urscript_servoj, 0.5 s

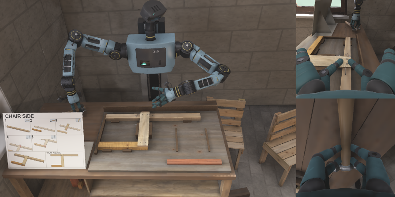R joints -8 119 -20 106 114 -57 156, 380 -484 41, 0 0 -100, -88 -48 0, 16, tips 18 -15 130, 19 17 131, -19 18 131, -19 -17 130. L joints 52 54 -54 113 -59 47 -143, 451 23 172, 6 -94 -34, -100 -7 0, 112, tips 19 91 116, 19 -91 117, -19 -13 131, -19 13 131. Torso joints 610. Base. Camera 1602 116 1083, -79 -8 -61, -6 100 -6
servoj([-0.1348, 2.0718, -0.3508, 1.8415, 1.9943, -1.0009, 2.7269]) # right
rq_move(218) # right
set_thumb([0.018, -0.015, 0.130]) # right
set_index([0.019, 0.017, 0.131]) # right
set_middle([-0.019, 0.018, 0.131]) # right
set_ring([-0.019, -0.017, 0.130]) # right
servoj([0.9022, 0.9455, -0.9511, 1.9691, -1.0309, 0.8149, -2.4948]) # left
rq_move(0) # left
set_thumb([0.019, 0.091, 0.116]) # left
set_index([0.019, -0.091, 0.117]) # left
set_middle([-0.019, -0.013, 0.131]) # left
set_ring([-0.019, 0.013, 0.131]) # left
set_torso([0.610])
set_base([0.000, 0.000, 0.0000])

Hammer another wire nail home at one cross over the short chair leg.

servoj([-0.0179, 2.1264, -0.3657, 1.8456, 2.0641, -1.0995, 2.6932]) # right
rq_move(252) # right
set_thumb([0.018, 0.009, 0.117]) # right
set_index([0.019, -0.020, 0.107]) # right
set_middle([-0.019, -0.020, 0.107]) # right
set_ring([-0.019, 0.020, 0.107]) # right
servoj([0.9011, 0.9462, -0.9509, 1.9691, -1.0306, 0.8147, -2.4959]) # left
set_index([0.019, -0.090, 0.116]) # left
set_ring([-0.019, 0.014, 0.131]) # left
set_base([0.000, 0.000, -0.0001])
